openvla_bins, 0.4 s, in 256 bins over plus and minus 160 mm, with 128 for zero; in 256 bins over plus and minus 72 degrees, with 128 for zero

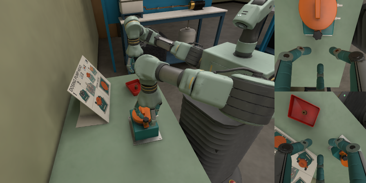R -8 -137 895, 7 80 60, 35 54 -76, 46, tips 0 -31 147, 27 15 147, -27 16 147. L 53 109 636, 7 79 60, 74 -45 50, 50, tips 0 33 146, 28 -17 146, -28 -16 146. Base. Camera 669, -7 -79 -60

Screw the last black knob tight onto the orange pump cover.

128 128 128 128 128 128 82 128 128 128 128 128 128 128 128 128 148 141 78 128 128 128 89 128 128 128 128 128 128 128 128 128 128 128 128
